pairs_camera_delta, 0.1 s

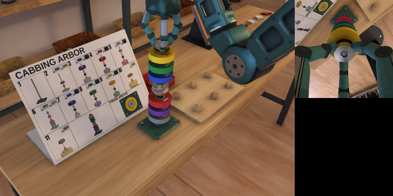R 41 -158 813, -1 79 62, 89 29 -36, 31, tips 0 -23 151, 21 12 151, -21 12 152. Base. Camera 694, 0 -79 -61

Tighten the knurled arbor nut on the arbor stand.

position x=+0 y=+0 z=+0 rotation rx=+0.0 ry=-0.8 rz=-0.6 grip=+1 thumb thumb_x=+0 thumb_y=+0 thumb_z=+0 index index_x=+1 index_y=+0 index_z=+0 middle middle_x=-1 middle_y=+0 middle_z=+0 | base forward=+0 left=+0 turn_left=+0.0
